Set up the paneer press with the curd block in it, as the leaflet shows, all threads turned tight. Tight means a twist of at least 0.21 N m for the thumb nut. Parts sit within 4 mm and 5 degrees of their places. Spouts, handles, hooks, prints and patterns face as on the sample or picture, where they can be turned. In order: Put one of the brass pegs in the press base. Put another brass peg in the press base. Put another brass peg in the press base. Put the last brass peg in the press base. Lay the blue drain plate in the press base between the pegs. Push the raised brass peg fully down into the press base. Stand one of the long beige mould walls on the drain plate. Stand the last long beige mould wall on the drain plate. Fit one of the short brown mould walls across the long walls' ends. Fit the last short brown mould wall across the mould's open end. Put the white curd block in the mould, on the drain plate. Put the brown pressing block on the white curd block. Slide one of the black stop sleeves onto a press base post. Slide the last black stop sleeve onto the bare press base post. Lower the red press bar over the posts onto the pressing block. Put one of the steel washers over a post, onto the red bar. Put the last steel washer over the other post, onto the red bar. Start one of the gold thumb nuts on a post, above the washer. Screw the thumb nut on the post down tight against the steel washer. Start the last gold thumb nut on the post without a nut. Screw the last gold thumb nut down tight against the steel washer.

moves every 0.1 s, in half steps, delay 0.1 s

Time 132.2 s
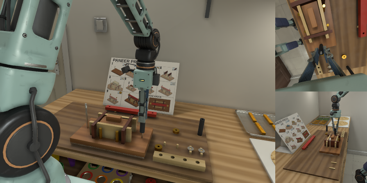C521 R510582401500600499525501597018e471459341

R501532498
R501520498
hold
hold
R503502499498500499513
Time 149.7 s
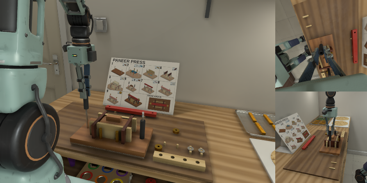C521 R452565417501600500525500597018e455456337

R498502499
R501504498
R503504499
hold
hold
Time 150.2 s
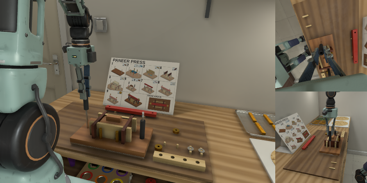C521 R452566416501600501525499597018e455456337

R500512500
R500526500
R500540500
R501550498
R501556498
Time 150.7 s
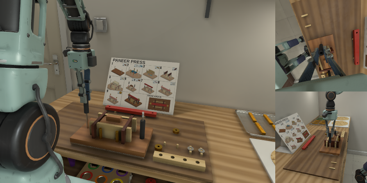C521 R452571417501600500525499597018e455457340

R503556499
R503554499
R503550499
R503534499
R503518499
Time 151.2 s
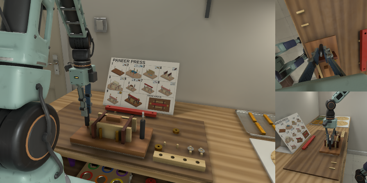C521 R451586417501600500525499597018e456460348

R503508499
hold
hold
R503500499500500500513
hold
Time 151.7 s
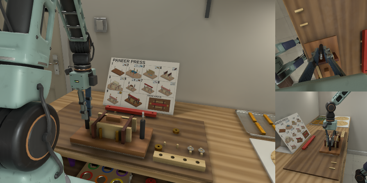C521 R451588417501600501525499597018e457461350

hold
R500498500
hold
hold
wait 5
R500486500
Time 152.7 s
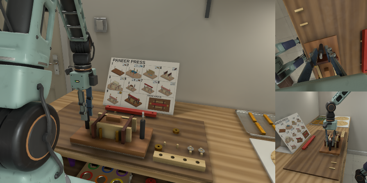C521 R452588416501600501525499597032e457461349

R500470500
R500452500
R500442500
R500438500
R502444501500500500511
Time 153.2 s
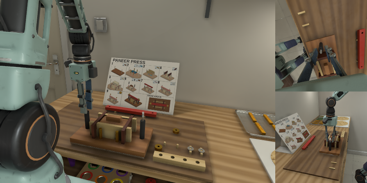C521 R452578416501600501525499597032e456458344

R507460508
R516480517
R534492538
R552496559
R566498576
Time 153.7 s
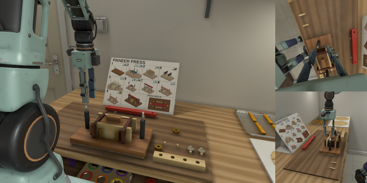C521 R456569421501600501525499597043e457458342

R575500585
R579504587
R579510587
R573528584502502501500
R566550576
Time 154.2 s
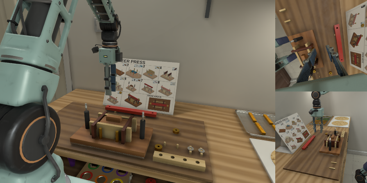C521 R476569443501600500525500597043e466469361

R558572567
R549586557
R542588549
R538582545
R526560532
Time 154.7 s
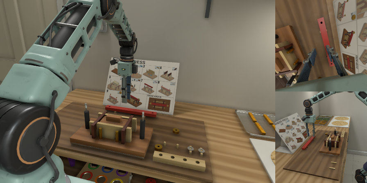C521 R492588460500600500526500596043e475488380

R515536519
R505514507
R501504503
hold
hold
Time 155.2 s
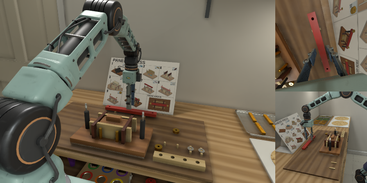C521 R496598465500600500526499597043e477496385

hold
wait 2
R500514500
R501528498
R501534498
R502530501
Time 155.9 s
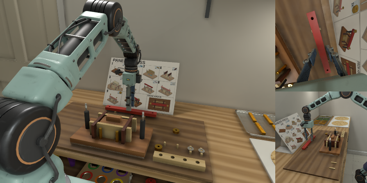C521 R496601465500600501526499597043e478497386

R500518500
R500506500
hold
R500500500500500500460
R500500500500500500460
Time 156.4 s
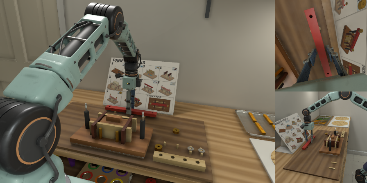C521 R496605465500600501526499597043e478499386

R500500500500500500460
R500500500500500500465
hold
hold
hold
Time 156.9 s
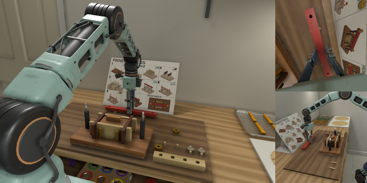C521 R496605465500600501526499596029e478499386

hold
R499488497
R497472494
R494446481
R491426466
R489410456
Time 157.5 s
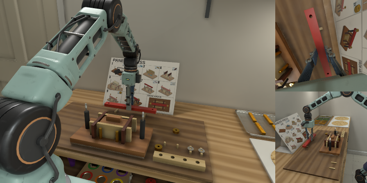C521 R495597462501600501526499596029e477494384

R488402453
R487400448
R486404441
R482424427
R477446411
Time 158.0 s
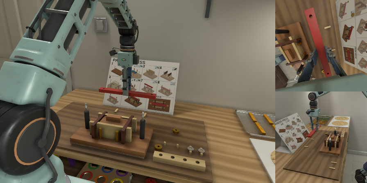C521 R491571448501600502526498596029e473475367

R472470399
R470488394
R473498393
R474502396
R477504415
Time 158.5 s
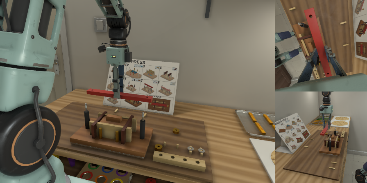C521 R484565420501600502526498596029e465459344

R484508440
R492512469
R497514489
hold
hold
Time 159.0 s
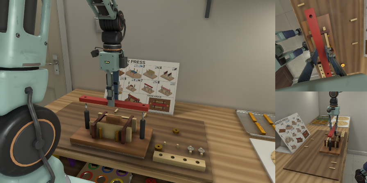C521 R481568408500600501526499597029e461456333

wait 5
R500502500
R500508500
R500510500
R500510500502500501500
R500510500
